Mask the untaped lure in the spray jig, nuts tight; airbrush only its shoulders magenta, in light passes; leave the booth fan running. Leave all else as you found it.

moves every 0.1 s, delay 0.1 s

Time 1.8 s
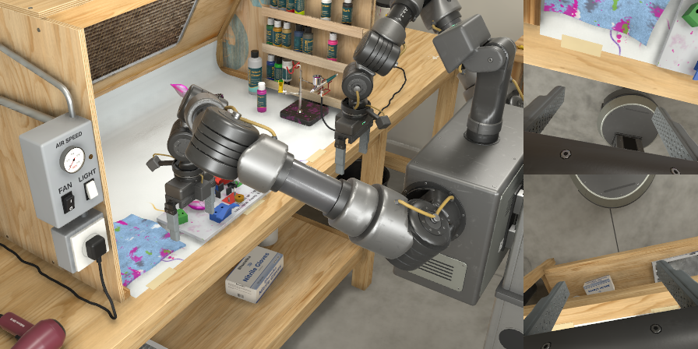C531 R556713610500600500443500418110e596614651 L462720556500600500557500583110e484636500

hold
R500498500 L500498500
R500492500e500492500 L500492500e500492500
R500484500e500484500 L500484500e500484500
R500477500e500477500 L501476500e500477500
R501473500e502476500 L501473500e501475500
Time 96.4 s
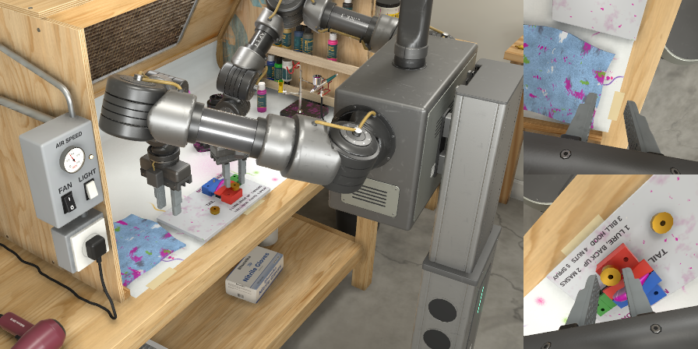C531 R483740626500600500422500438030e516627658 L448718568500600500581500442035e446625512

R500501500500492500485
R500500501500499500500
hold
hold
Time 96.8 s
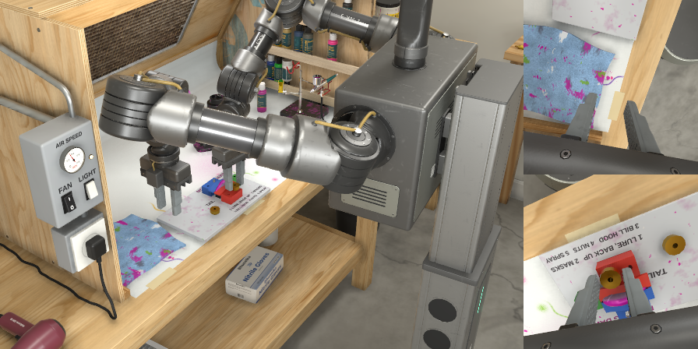C531 R483740626500600500431500427024e516627657 L448718568500600500581500442035e446625512

hold
hold
R500500500500514500500
R500500500500538500500
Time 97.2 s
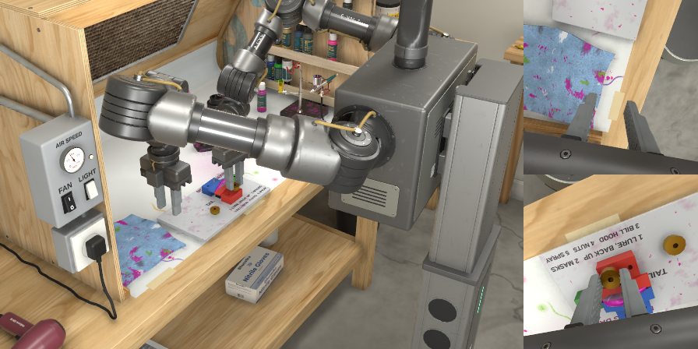C531 R483740626500600500431500427023e516627657 L448718568500600500581500442035e446625512

R500500500500557500500
R500500500500564500500
R500500500500565500500
R500500500500564500500
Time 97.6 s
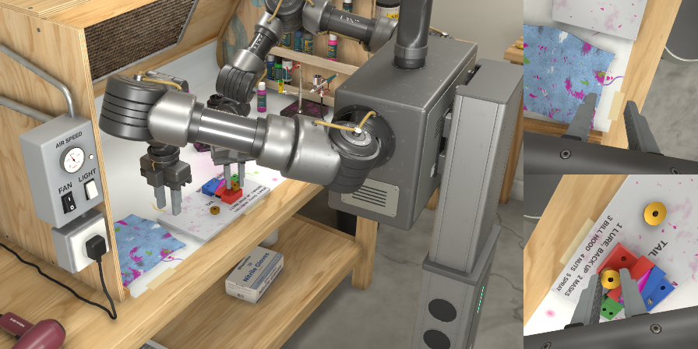C531 R483740626500600500400500496023e517633662 L448718568500600500581500442035e446625512

R500500500500564500500
R500500500499565500500
R500500500499565500500
R500500500500565500500e502514508
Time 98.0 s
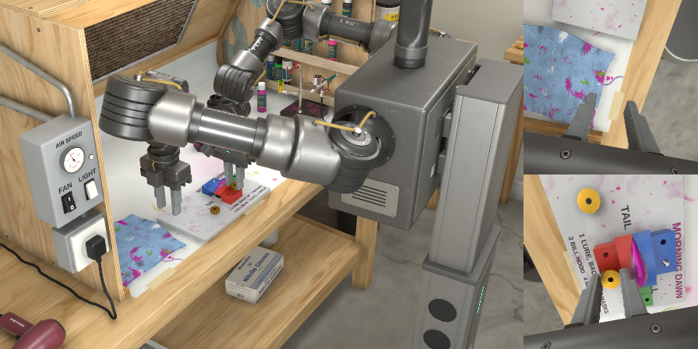C531 R483740626500600500426500567023e517639665 L448718568500600500581500442035e446625512

R500500500500565500500
R500500500500564500500
R500500500500565500500e502512506
R500500500500565500500e500502500
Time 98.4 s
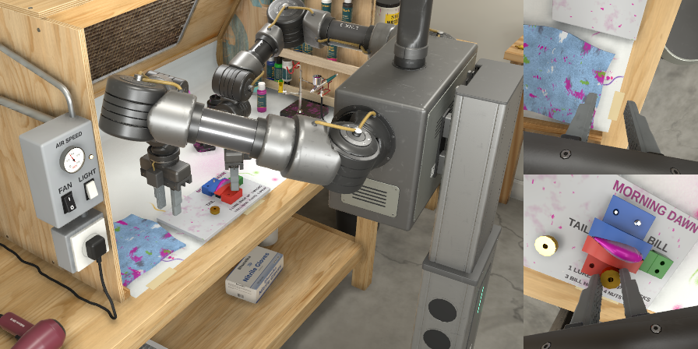C531 R483740626500600500506500600023e518645668 L448718568500600500581500442035e446625512

R500500500500565500500
R500500500500565500500e500499501
R500500500500565500500e500500501
R500500500500565500500e500498500
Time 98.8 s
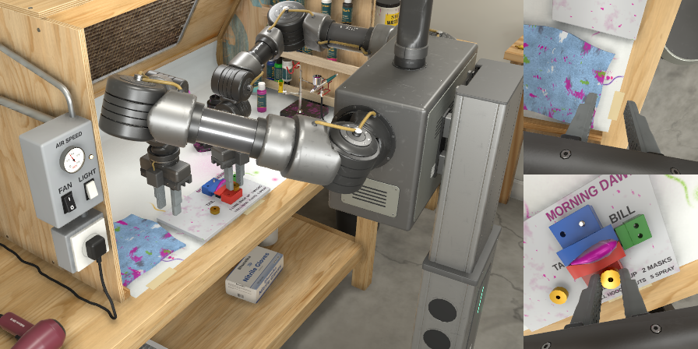C531 R483740626500600500582500557023e518646669 L448718568500600500581500442035e446625512

R500500500500566500500e500500500
R500500500500565500500e500498501
R500500500500565500500e500500501
R500500500500564500500e500498501
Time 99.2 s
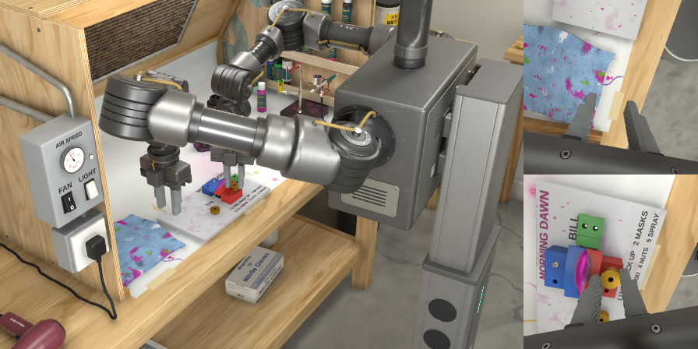C531 R483740626500600500596500471023e518646668 L448718568500600500581500442035e446625512

R501500500500565500500e500500500
R501500500500565500500e500501501
R501500500500552500500e500499500
R501500500500528500500
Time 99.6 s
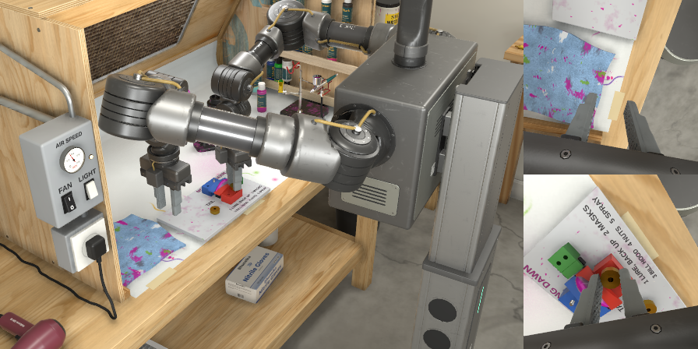C531 R483740626500600500537500407023e518646668 L448718568500600500581500442035e446625512

hold
hold
hold
R501500500500500500510
R501500500500500500507
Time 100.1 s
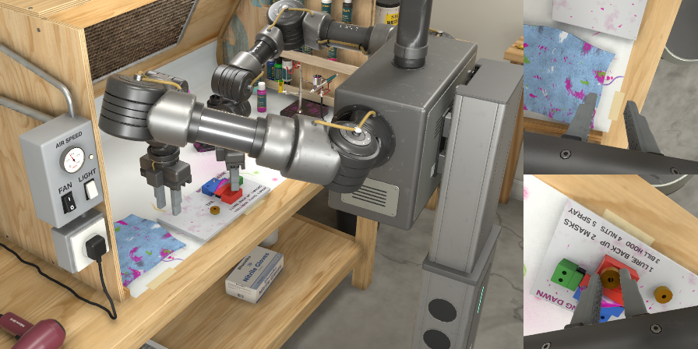C531 R483740626500600500513500401023e518646668 L448718568500600500581500442035e446625512

hold
hold
hold
hold
R500500500500495500500
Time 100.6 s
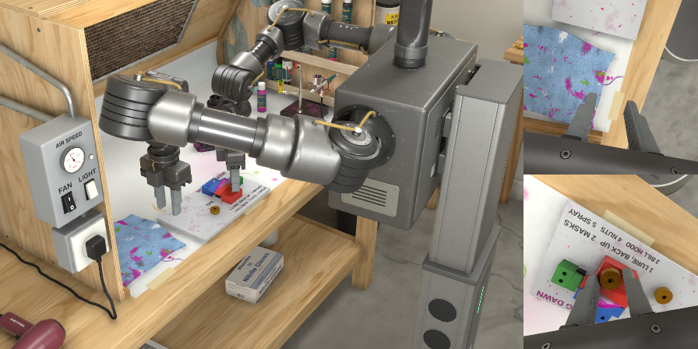C531 R483741626500600500513500401030e518646668 L448718568500600500581500442035e446625512

R500499500500475500500
R500498500500452500500e499486496
R500495500500438500500
R500492500500435500500
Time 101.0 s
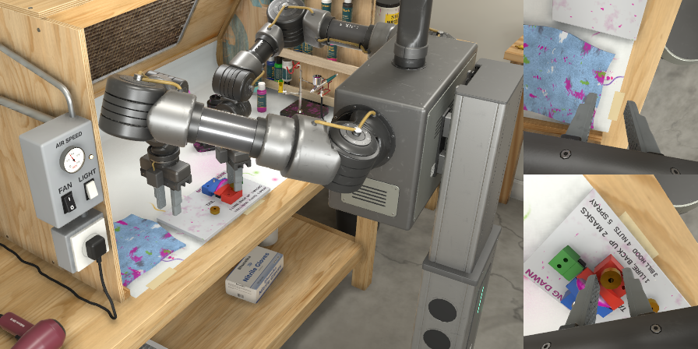C531 R483740626500600500553500415030e518643668 L448719568500600500581500442035e446625512

R500493500500434500500e499479492
R500497500500434500500e499480491
R500499500500435500500
R500500499500435500500
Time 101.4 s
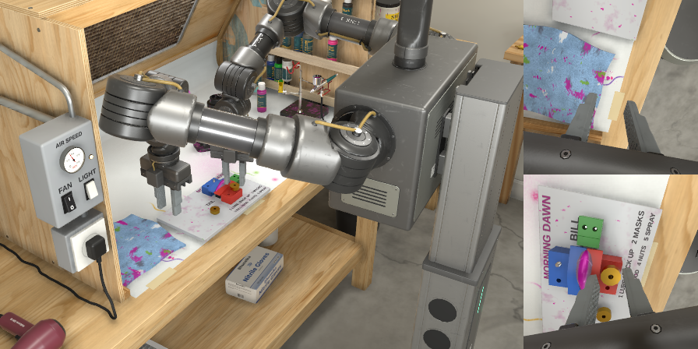C531 R483738626500600500599500489030e517635665 L448718568500600500581500442035e446625512

R500499500500435500500e499484490
R501500500500435500500
R500499501500435500500e499493494
R500500500500436500500
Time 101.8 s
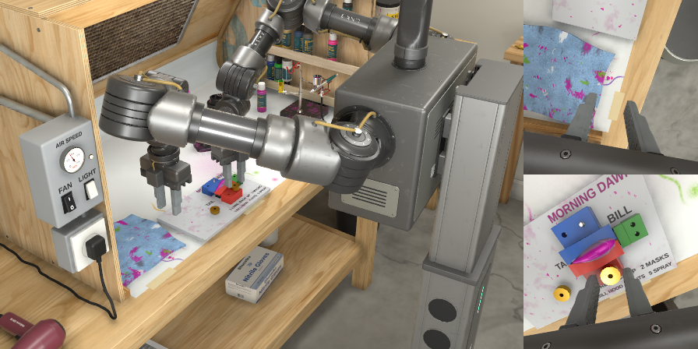C531 R483738626500600500570500571030e517629661 L448718568500600500581500442035e446625512

R500500501500435500500e500500501
R500500500500435501500e500503502
R500500500500435501500
R500500500500435500500e500501500
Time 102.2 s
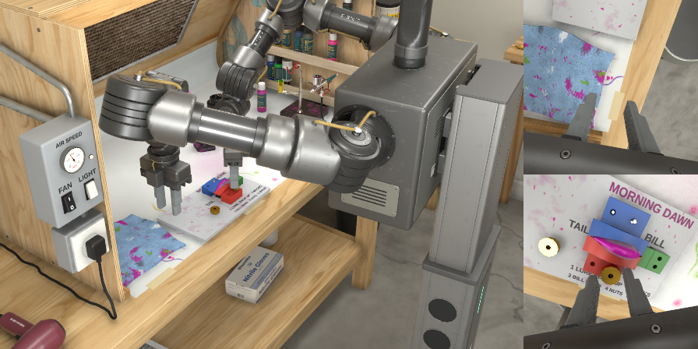C531 R483738626500600500488500599030e517629661 L448718568500600500581500442035e446625512

R500499500500435500500
R500500499500436500500e500503502
R500500501500435500500e500501501
R501501500500435500500e500502501
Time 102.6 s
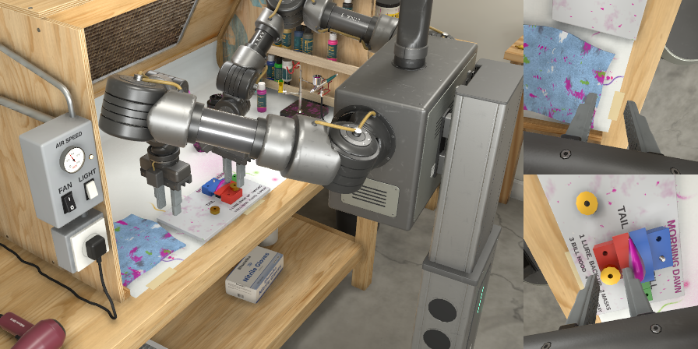C531 R483738626500600500410500544030e517629661 L448718568500600500581500442035e446625512

R500504501500434500500e499502499
R500507500500440500500e498505498
R500506500500460500500e498505498
R500502500500483500485
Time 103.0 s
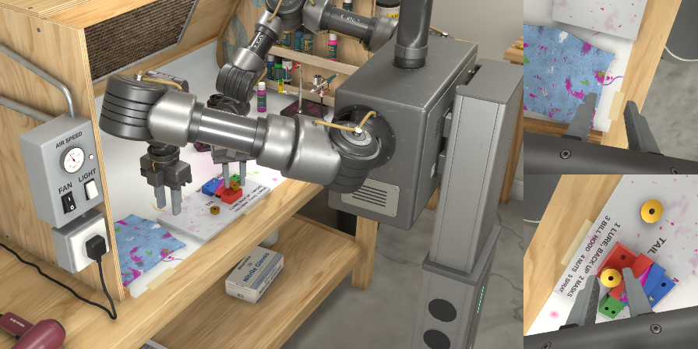C531 R483740626500600500404500471030e516630660 L448718568500600500581500442035e446625512

hold
hold
hold
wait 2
R501500500500525500500
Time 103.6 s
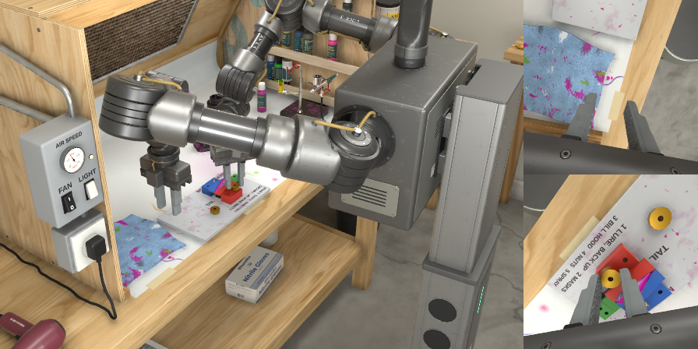C531 R483740626500600500407500464024e516630660 L448718568500600500581500442035e446625512

R501500500500550500500
R501500499500564500500
R500500499500564500500
R500500499500565500500
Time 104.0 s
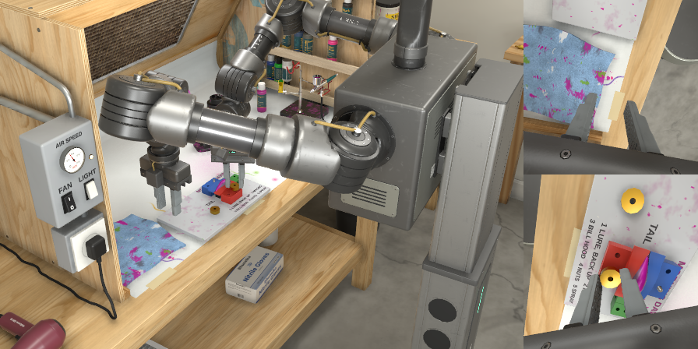C531 R483740626500600500402500518024e517634663 L448718568500600500581500442035e446625512

R500500499499565500500
R500500500499565501500e502513507
R500500500500565501500
R500500500500565500500
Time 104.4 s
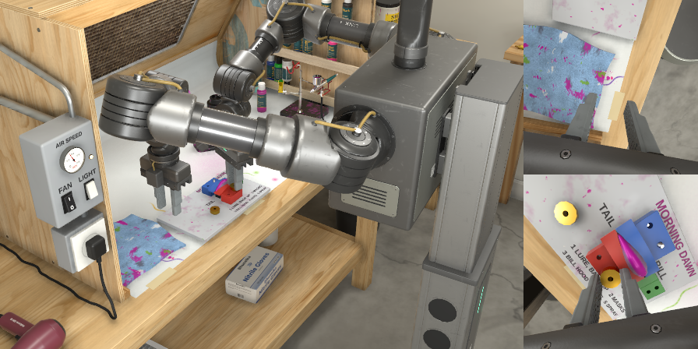C531 R483740626500600500462500593024e518641667 L448718568500600500581500442035e446625512

R500500500500566500500
R500500500500564500500
R500500500500564500500e500503500
R500500500500564500500
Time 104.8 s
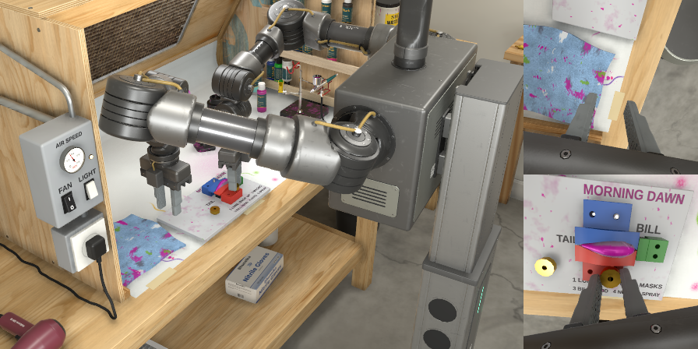C531 R483740626500600500549500587024e518647669 L448718568500600500581500442035e446625512

R500500500500566500500e500498500
R500500501500565500500e500499501
R500500501500565500500e500497498
R500500501500565500500e500499500
